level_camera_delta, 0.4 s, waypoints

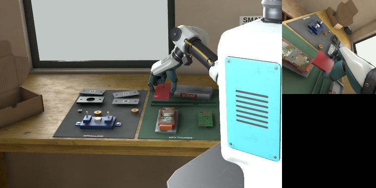R 48 574 1374, -1 99 16, -99 -3 13, 30, tips 16 15 124, 16 75 125, 6 45 62, -10 43 56, -22 41 51. Base. Camera 1429, -2 39 92, 100 5 0

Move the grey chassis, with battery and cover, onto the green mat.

R497529529493500501485t501522496i501480496m500500500r500500500l500500500 B500500500
